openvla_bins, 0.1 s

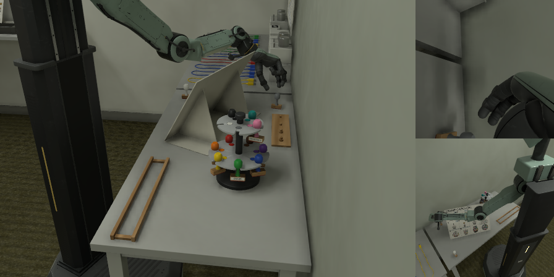R 282 -231 1750, 30 95 -4, 86 -25 45, 53, tips 19 20 149, 30 92 150, 8 93 150, -13 48 79. Base. Camera 728, 0 -88 -47

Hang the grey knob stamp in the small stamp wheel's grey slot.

131 135 128 128 128 128 82 128 130 128 128 125 128 128 125 128 128 128 128 128 128 128
